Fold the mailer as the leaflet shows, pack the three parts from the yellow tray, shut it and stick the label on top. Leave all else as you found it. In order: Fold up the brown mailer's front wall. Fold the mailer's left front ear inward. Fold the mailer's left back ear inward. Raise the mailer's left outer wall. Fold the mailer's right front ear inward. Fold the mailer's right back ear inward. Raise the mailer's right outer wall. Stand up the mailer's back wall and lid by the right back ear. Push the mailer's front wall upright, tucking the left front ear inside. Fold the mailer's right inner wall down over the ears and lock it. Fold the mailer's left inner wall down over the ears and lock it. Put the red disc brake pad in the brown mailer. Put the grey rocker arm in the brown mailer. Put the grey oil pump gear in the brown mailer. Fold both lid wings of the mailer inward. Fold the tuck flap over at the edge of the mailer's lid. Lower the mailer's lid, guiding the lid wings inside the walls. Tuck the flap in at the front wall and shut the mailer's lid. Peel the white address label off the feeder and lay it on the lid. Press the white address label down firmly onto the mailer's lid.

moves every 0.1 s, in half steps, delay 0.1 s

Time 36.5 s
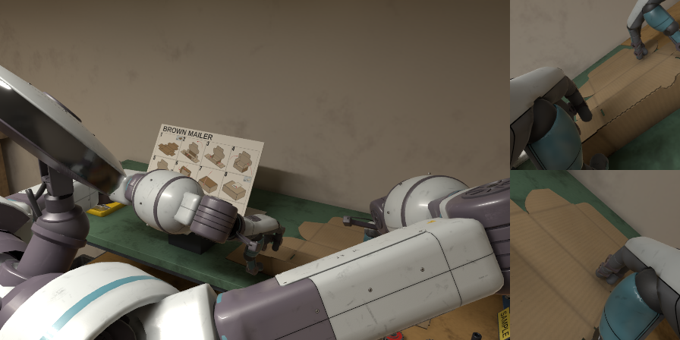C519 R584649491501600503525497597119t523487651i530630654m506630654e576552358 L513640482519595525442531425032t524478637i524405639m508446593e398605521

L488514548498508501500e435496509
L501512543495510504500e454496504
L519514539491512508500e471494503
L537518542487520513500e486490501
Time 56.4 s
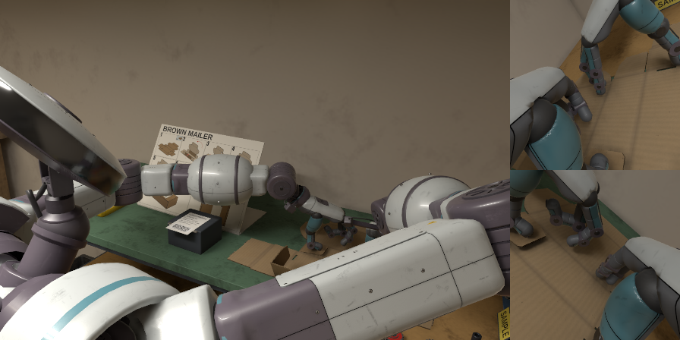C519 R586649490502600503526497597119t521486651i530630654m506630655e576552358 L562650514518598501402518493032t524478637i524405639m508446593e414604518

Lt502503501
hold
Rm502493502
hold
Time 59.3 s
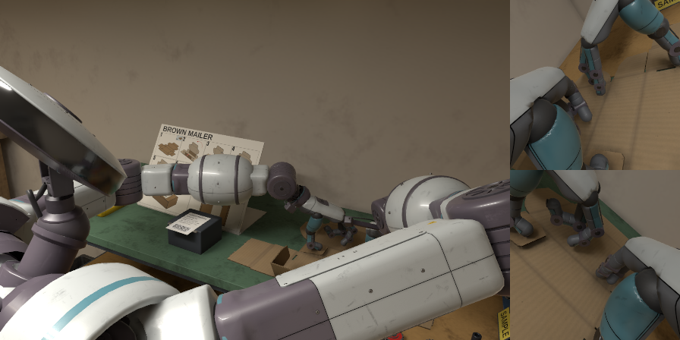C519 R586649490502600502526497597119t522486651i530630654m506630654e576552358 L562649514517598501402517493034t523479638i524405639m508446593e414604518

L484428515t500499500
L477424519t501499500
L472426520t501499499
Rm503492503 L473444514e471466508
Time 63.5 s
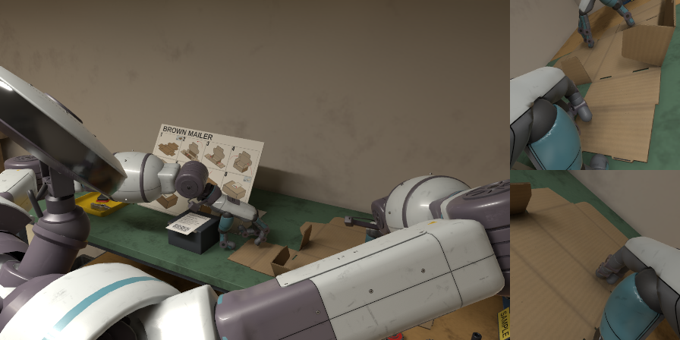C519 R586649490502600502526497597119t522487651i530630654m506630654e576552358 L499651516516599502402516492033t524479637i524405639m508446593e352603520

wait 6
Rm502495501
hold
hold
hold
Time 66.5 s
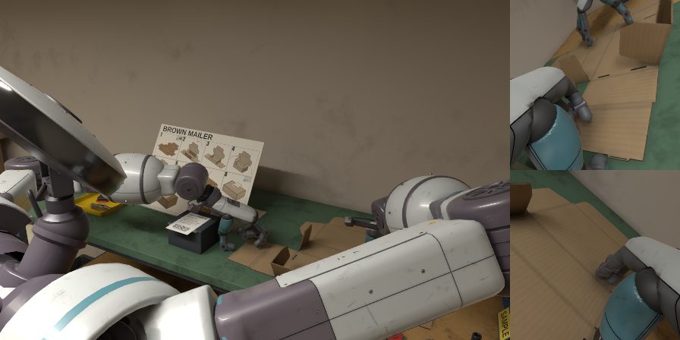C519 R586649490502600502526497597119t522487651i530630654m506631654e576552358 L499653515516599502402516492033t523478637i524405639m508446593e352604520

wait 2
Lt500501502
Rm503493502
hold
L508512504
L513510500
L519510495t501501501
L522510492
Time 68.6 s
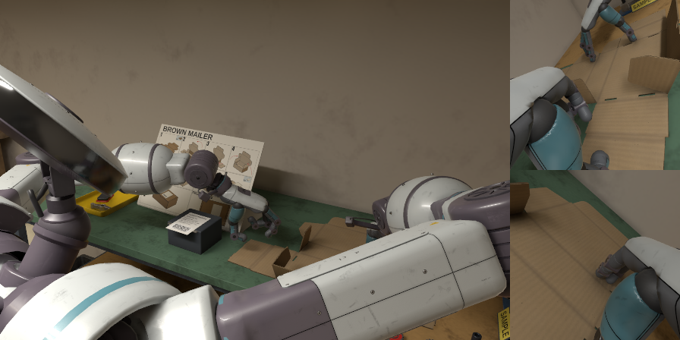C519 R586649490502600502525497597119t520487651i530630654m507631654e576552357 L507641511516599502402516493031t525476636i524405639m508446593e360599522

L508492501
Rt505504501m501493502 L475508520499500498500
L451526535
L451544535499500498500e442514488
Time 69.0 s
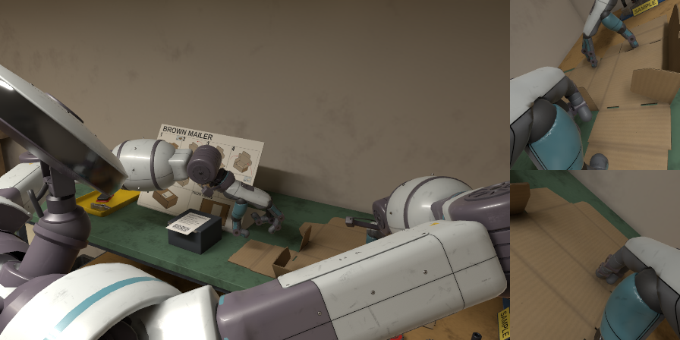C519 R586649490502600503525497597119t520487651i530630654m506630654e576552358 L507639511516599502402516492033t523478637i524405639m508446593e360599522

Rt506504501 L469556525e461516490
L490558513500500500500e481516495
L507546502
Rt507504501 L522532492
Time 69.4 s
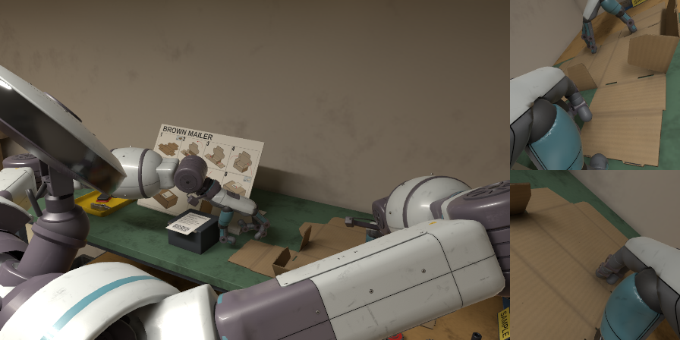C519 R586649490502600502525497597119t520487651i530630654m506630654e576552357 L500648515517598502402518492033t523478637i524405639m508446593e351602520

L531508488499500498500
L530486486501500494500
L528462487501500492500
L527448489
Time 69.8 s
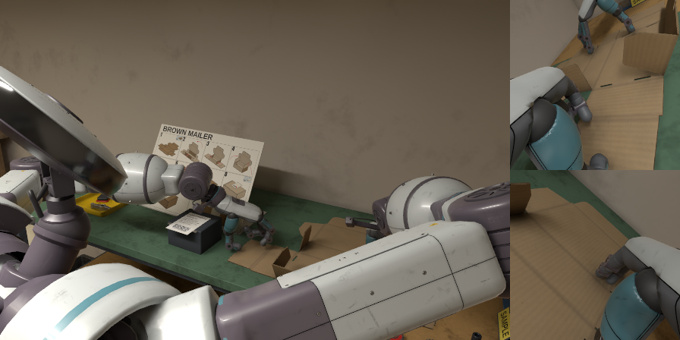C519 R586649490502600502524497597119t521487650i530630654m506630654e576552357 L504650512519598502402519492033t523478637i524405639m508446593e355604521

Rt507504501 L531440488500500497500
L537442483e535472508
Rt508504501 L544448478e548470508
L550454475e550474508
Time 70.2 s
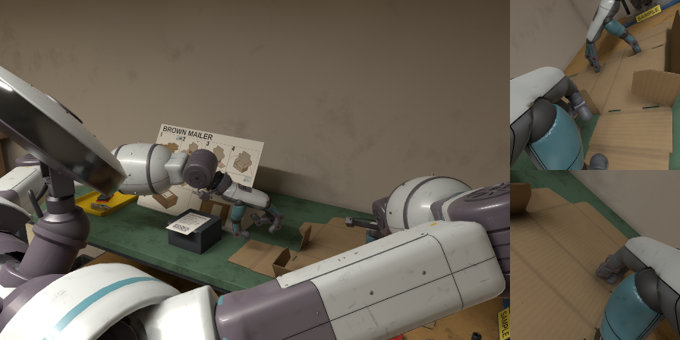C519 R586649490502600502524497597119t521487650i530630654m506630654e576552357 L510637509522597502403523492033t523478637i524405639m508446593e361600522

L555460473e562480507
L560468472e563482505
L563474470e562484504
L563480467e565488501
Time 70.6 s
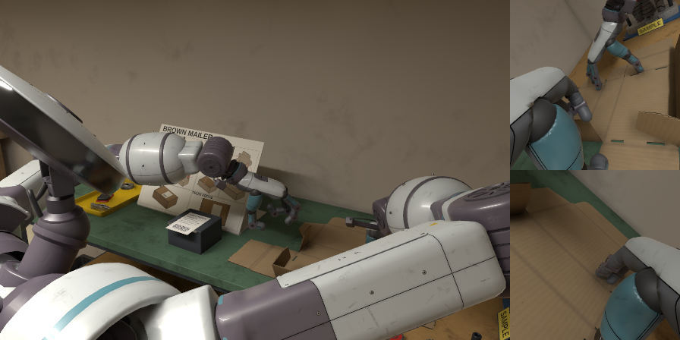C519 R586649490502600502524497597119t521487650i530630654m506630654e576552357 L521627502522597502403522492033t523478637i524405639m508446593e373595523

L565488468e568492499
Rt508504502 L566496467e572494496
L563504470e563498495
Rt509504502 L555508473e555500494
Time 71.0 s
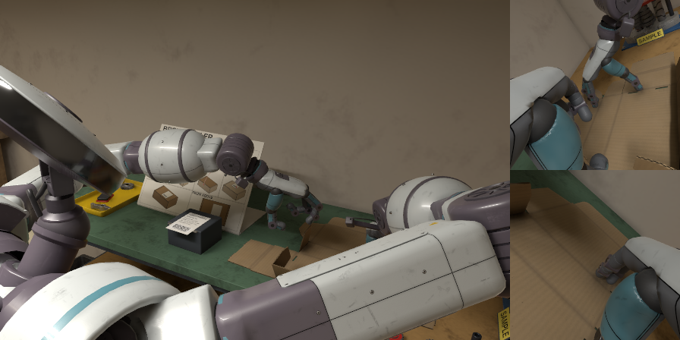C519 R586649490502600502524497597119t521486650i530630654m506630654e576552357 L534624495522598502403522492033t523478637i524405639m508446593e388593523

L539510484
L518508493
L506504501
Rt508505501
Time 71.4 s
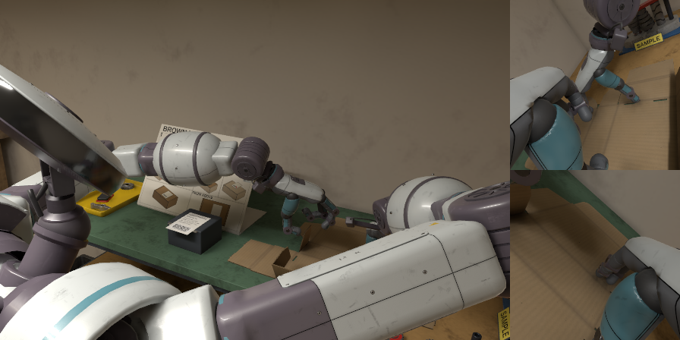C519 R586649490502600503524497597119t522486651i530630654m506630654e576552358 L542624490522598502403522492033t523478637i524405639m508446593e397593522

Rt507505501
Rt507504501
hold
hold
hold
Rt506504501
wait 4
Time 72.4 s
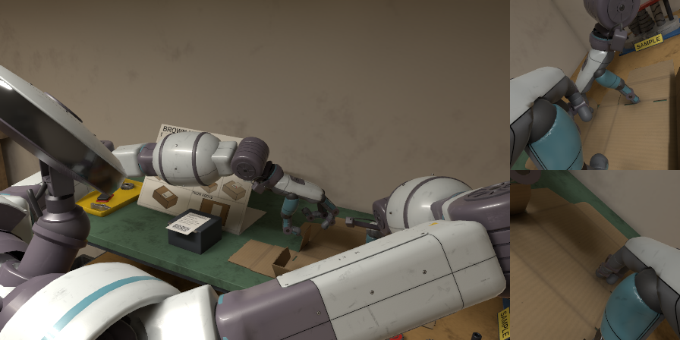C519 R586649490502600503524497597119t522487652i530630654m506630654e576552357 L542624490522597502403523492033t523478637i524405639m508446593e396593522

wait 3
Rt506504501
Rm501494503
Rt505504501
hold
Rm501494502
hold
Rm501494501
hold
hold
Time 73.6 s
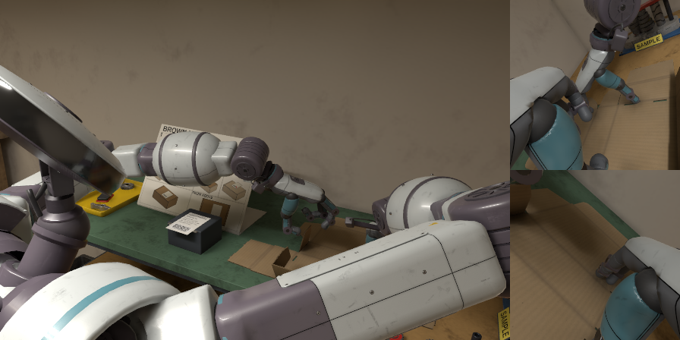C519 R586649490502600503524497597119t522488652i530630654m506630655e576552357 L542624490522597502403523492033t523478637i524405639m508446593e396593522

hold
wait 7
Rt505503500
hold
Rm502494502
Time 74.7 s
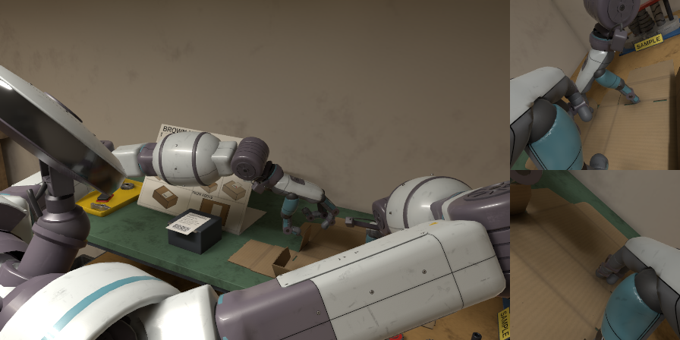C519 R586649490502600503524497597119t522487651i530630654m506630654e576552357 L542624490522597502403523492033t523478637i524405639m508446593e396593522

Rt508504501
L504494505
Rt505504501 L504476505
Rt504505501 L496470508
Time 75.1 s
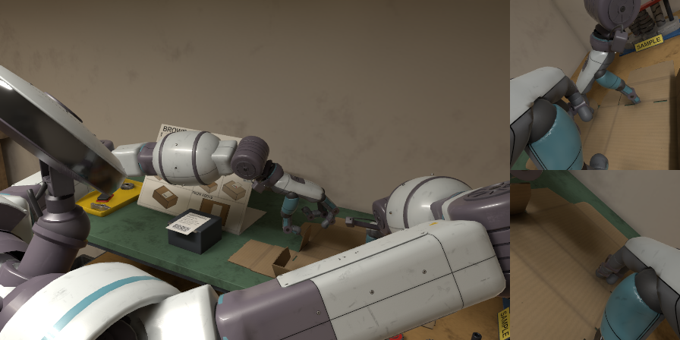C519 R586649490502600503524497597119t522486651i530630654m506630654e576552357 L542623490522597502403522492033t523478637i524405639m508446593e397593522

L484484515498500501500
L467508526
L452530533500498503500e445506506
L436546542498498504500e430512505
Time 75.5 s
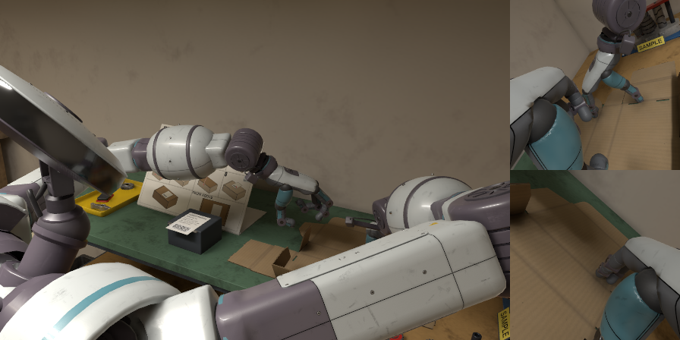C519 R586649490502600502525497597119t522487651i530630654m506631654e576552358 L536620493522598502403522492033t523478637i524405639m508446593e393591523

L424554549498500504500e413520504
L415560554498500504500e405526500
Rm501493501 L410562557499498506500e401524495
L413562555498498507500e406522491
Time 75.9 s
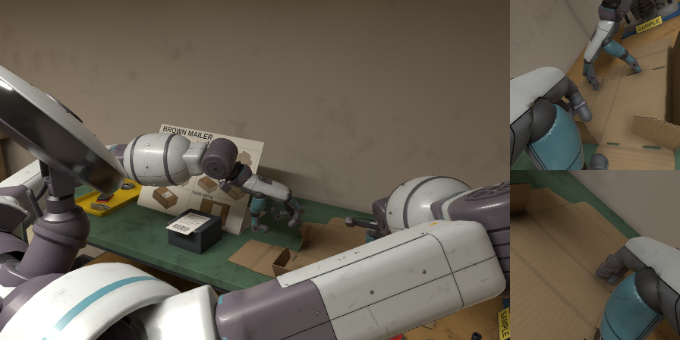C519 R586649490502600503525497597119t522487651i530630654m506631654e576552357 L519631503520598502402520491033t523478637i524405639m508446593e375595523

L419560550e413518488
L434556543499500506500
L452552533
Rm502493502 L472550523
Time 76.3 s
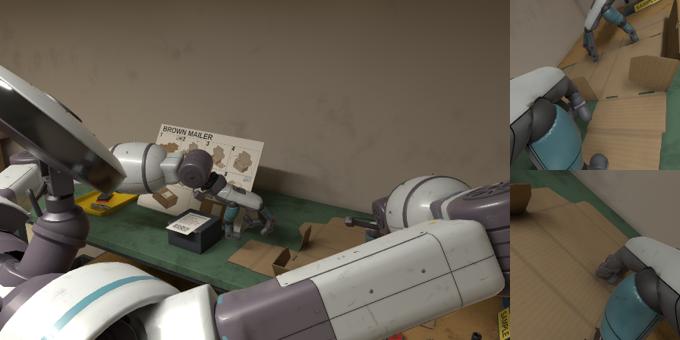C519 R586649490502600502525497597119t521486651i530630654m505631654e576552358 L502642512517599502402517491033t523478637i524405639m508446593e356599521

Rm502493503 L489552512498498501500
L499542506
hold
Rm502493502 L505508503
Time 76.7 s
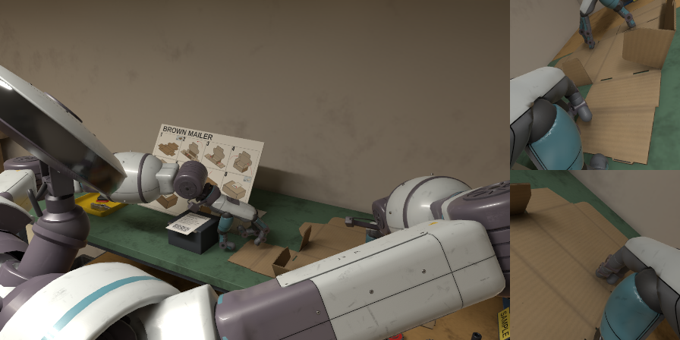C519 R586649490502600502525497597119t521486651i530630654m506630654e576552358 L499651513516599502402516490033t523478637i524405639m508446593e352604520

hold
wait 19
Rm503493503
hold
hold
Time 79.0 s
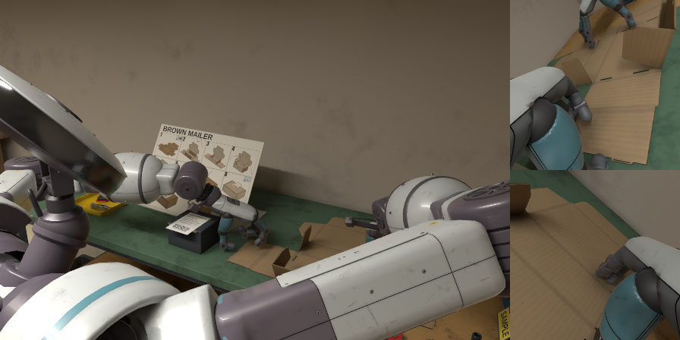C519 R586649490502600503525497597119t522486651i530630654m506630655e576552357 L499651513516599502402516490033t523478637i524405639m508446593e352604520

Rm502493502
hold
hold
hold
Rm501493501
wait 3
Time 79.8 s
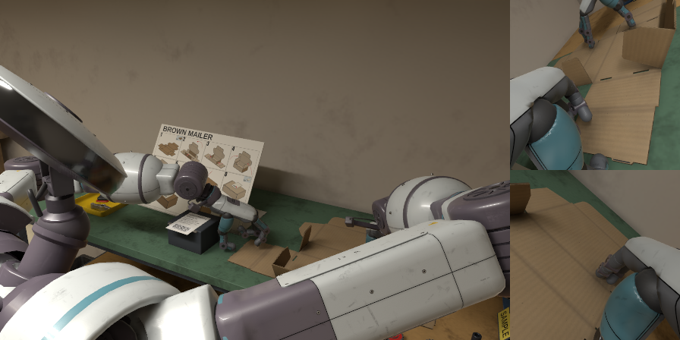C519 R586649490502600503525497597119t522486650i530630654m506630654e576552358 L499651513516599502402516490033t523478637i524405639m508446593e352604520

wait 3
L503508503
L501514502
L501518502
L503518503
L504514505
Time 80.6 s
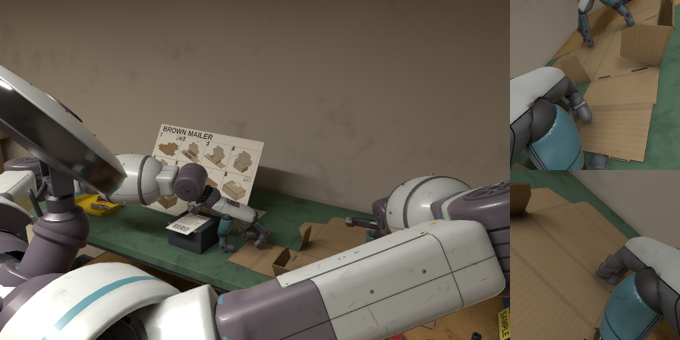C519 R586649490502600502525497597119t522486650i530630654m506630654e576552358 L499652513516599502402516490033t523478637i524405639m508446593e352605520

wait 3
Lt500501501
hold
Rm502492503 Lt500501502
hold
hold
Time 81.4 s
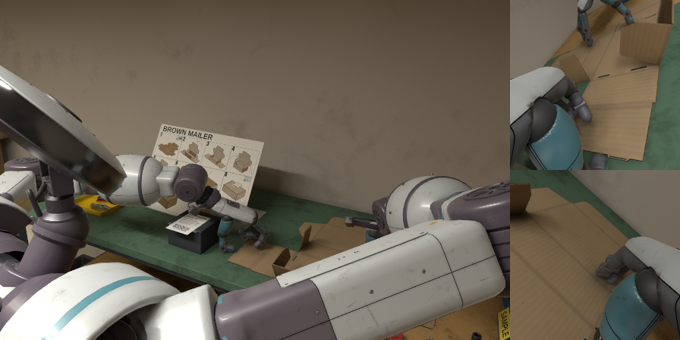C519 R586649490502600502525497597119t522487651i530630654m506631654e576552358 L499653513516599502402516490032t523478636i524405639m508446593e352605520

L508512501
L516512497
Rm502492502 L521512494
L524510491
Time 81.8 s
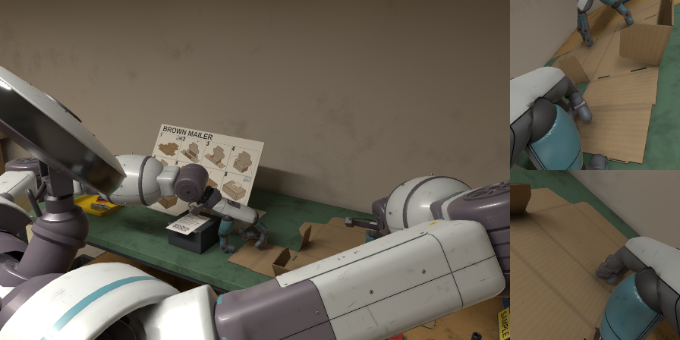C519 R586649490502600503525497597119t522487651i530630654m506630655e576552357 L500652513516599502402516490033t523478637i524405639m508446593e353605520

L521512494t503500501
Lt505498500
Rm502492501 L513508497t506496499
L513498497499500498500t507495499
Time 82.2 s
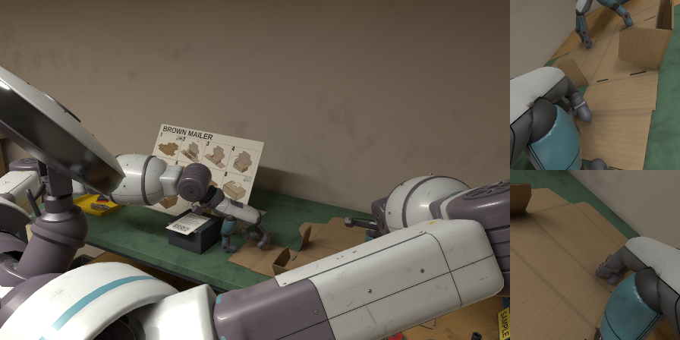C519 R586649490503600503525497597119t521487650i530630654m505630655e576552358 L501652512515599502402515490036t519482639i524405639m508446593e355605520

L517486496t507495498
L519474495t507493497
Rm503493502 L524466491t506492496
L527468489t506492496e522482505
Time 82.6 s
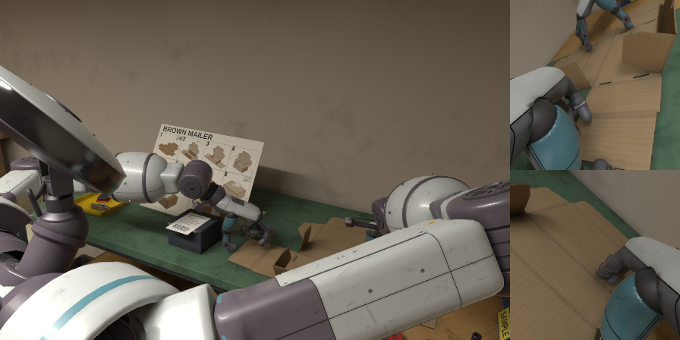C519 R586649490503600502524497597119t519486650i530630654m505630654e576552357 L502649511515599502402515491037t522483640i524405639m508446593e356604521

L524472491t498500499
L524472491t496503501
L527478491
Rm501492503 L525484493
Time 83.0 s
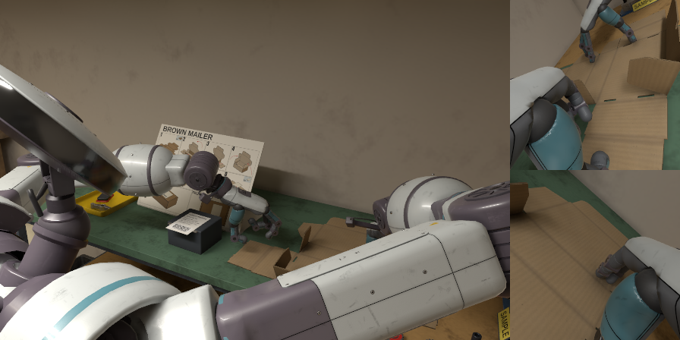C519 R586649490502600502524497597119t520486650i530630654m507631654e576552357 L507641508516599502402516490032t525477637i524405639m508446593e361601522

L498496507
L463508527500500497500
Rm500492502 L446530536e434508489
L454548532
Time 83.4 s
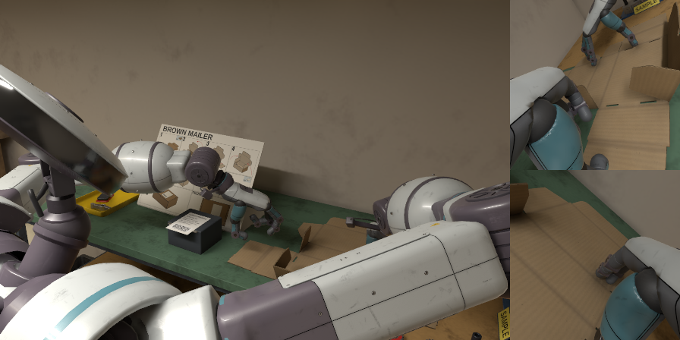C519 R586649490502600503524497597119t520486650i530630654m507630655e576552357 L506639509516599502402516490033t523479637i524405639m508446593e359600522

L475556520
L493554511
L513542500
L527528491
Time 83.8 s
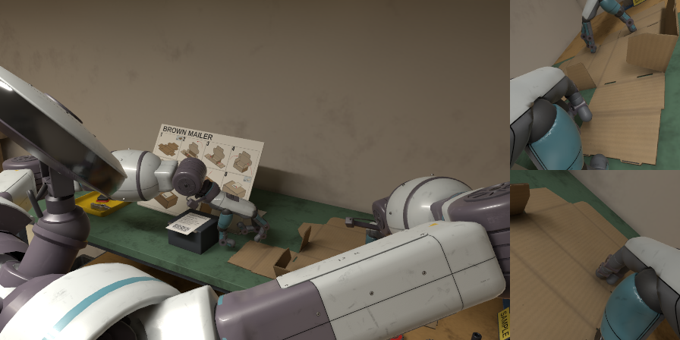C519 R586649490502600503524497597119t519486650i530630654m506630655e576553357 L499649513517598502402517490033t523479637i524405639m508446593e351604520

L531502488500500497500
L530480486499500493500
L534456485501500492500t502496498e519486505
Rm502493502 L540442483499500493500t504493497e526476507
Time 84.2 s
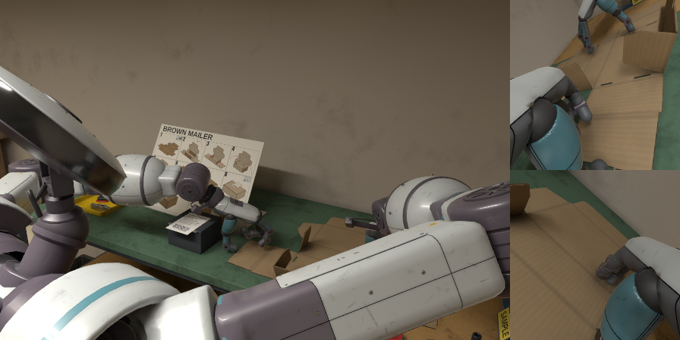C519 R586649490503600503524497597119t519486650i530630654m505630655e576553357 L503649511519598502402519490038t520484639i524405639m508446593e354606520

Rm503493502 L548438479t506491496e536474510
L552448476t506490496
R499542498m504493502 L558456473t506492497
L558458476t503497499
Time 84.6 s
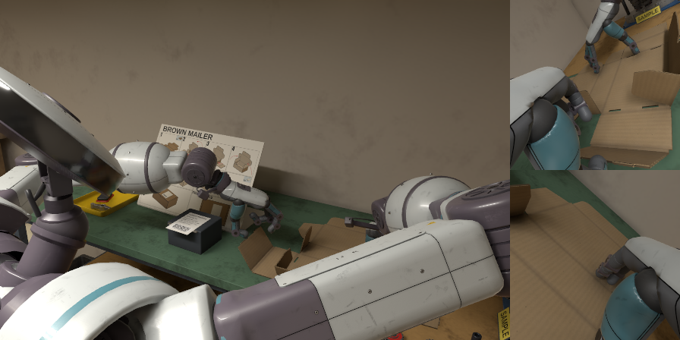C519 R586649490503600502524497597119t518487650i530630654m505630655e576552358 L510636506521598502403522491031t523477636i524405639m508446593e361600522

L557460475t499502501
L559468471t498504502e565480504
L563476470e567482503
L566482467e570486500
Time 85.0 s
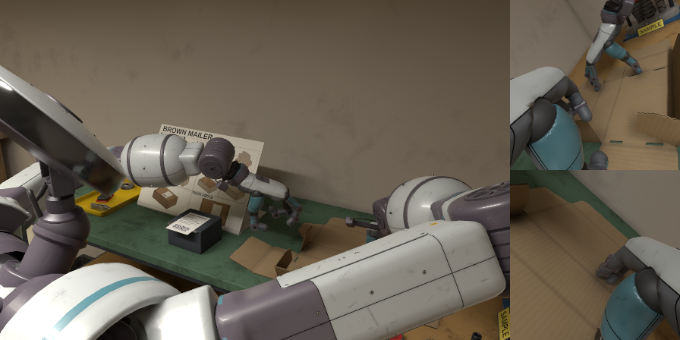C519 R586649490502600502524497597119t519487650i530630654m506630655e576552357 L522627500522598502403522491031t524477636i524405639m508446593e375597523

L566492467e570492497
R496540498 L567496469e569494496
L561506471e565500494
Rm502493501 L552510476e552502494
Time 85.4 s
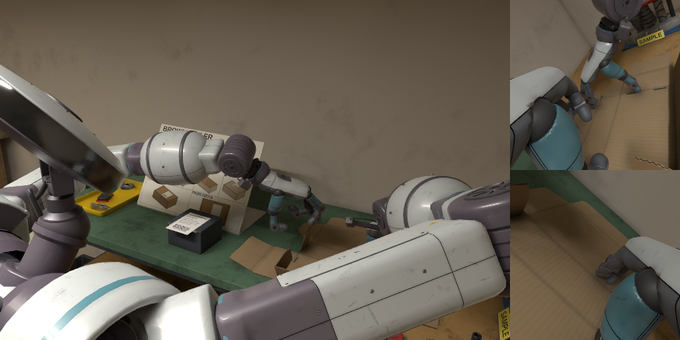C519 R586649490502600502525497597119t519487650i530630654m506630655e576552357 L534624494522598502403522490032t524478637i524405639m508446593e390594523

L534508488
hold
hold
Rm502493502
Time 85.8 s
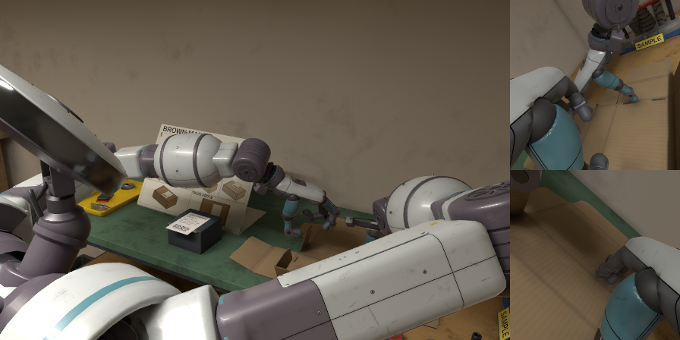C519 R586649490502600502525497597119t519487650i530630654m506630654e576552358 L542625489522598502403522490032t524478637i524405639m508446593e398594522

hold
hold
Rm502493503
hold
hold
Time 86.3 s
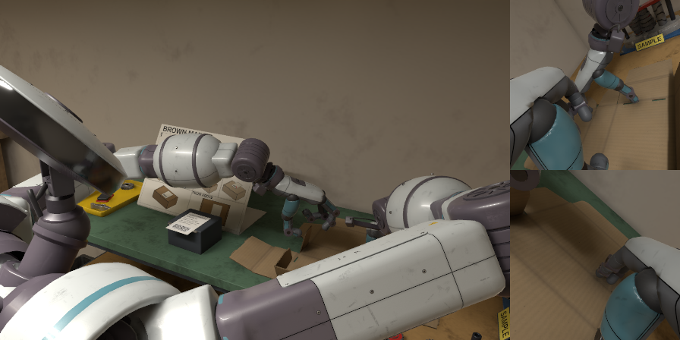C519 R586649490502600502525497597119t519487650i530630654m506630654e576552358 L542625489522597502403522490032t524478637i524405639m508446593e397594522

hold
Rm502493502
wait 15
Rm502493501
hold
hold
hold
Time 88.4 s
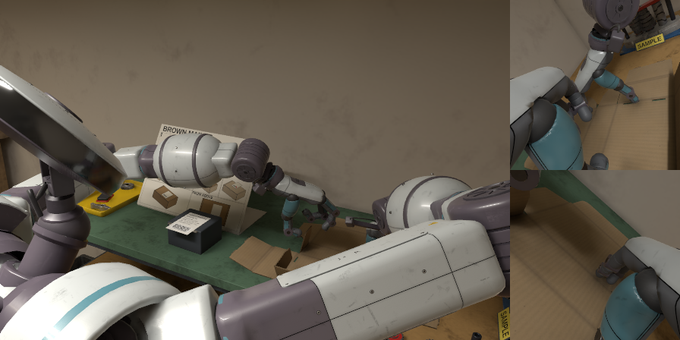C519 R586649490502600502525497597119t519487650i530630654m506630654e576552358 L542625489522597502403522490032t524478637i524405639m508446593e397594522

Rm502493502
hold
hold
Rm502493503
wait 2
L503482503
L499466506
L486472511500500497500
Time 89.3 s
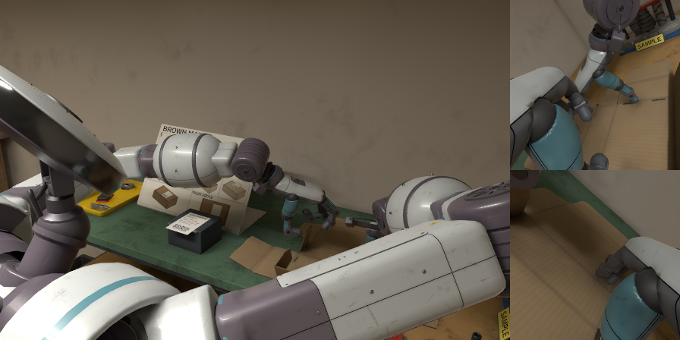C519 R586649490502600503525497597119t519487650i530630654m506630655e576552357 L542623489522597502403522490032t524478637i524405639m508446593e397594522

L469496522501498492500
L448516534500498487500e421522507
L429530542500500484500e394532506
L412542550501500482500e371544499
